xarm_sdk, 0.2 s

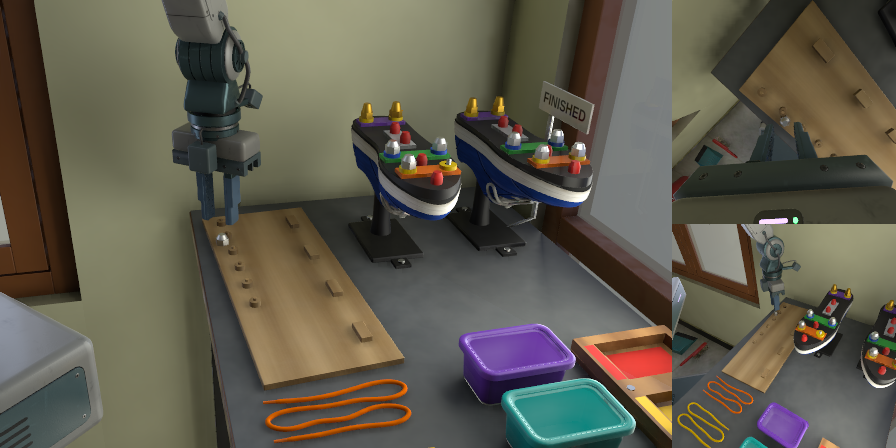R 533 66 817, 1 0 -100, 18 -98 0, 27. Base. Camera -107 -527 1229, 76 47 -44, 54 -84 3
arm.set_servo_cartesian([533.0, 66.0, 817.1, 180.0, -0.8, 10.6])
arm.set_gripper_position(212)
base.move(0.0, 0.0, 0.0)

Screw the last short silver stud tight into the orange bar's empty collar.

arm.set_servo_cartesian([533.0, 65.3, 815.2, 179.8, -0.7, 10.5])
